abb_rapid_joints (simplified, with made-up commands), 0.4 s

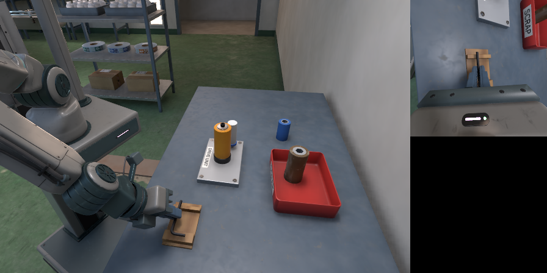R joints 58 51 47 119 10 21 -152, 526 -30 37, 26 56 -79, 80 33 50, 5. Torso joints 499. Camera 792 -283 523, -45 67 -59, 84 54 -3
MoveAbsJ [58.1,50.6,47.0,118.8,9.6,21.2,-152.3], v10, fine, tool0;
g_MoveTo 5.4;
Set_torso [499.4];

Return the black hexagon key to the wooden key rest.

MoveAbsJ [57.7,51.8,46.5,118.7,9.1,20.4,-152.5], v30, fine, tool0;
g_MoveTo 20.4;
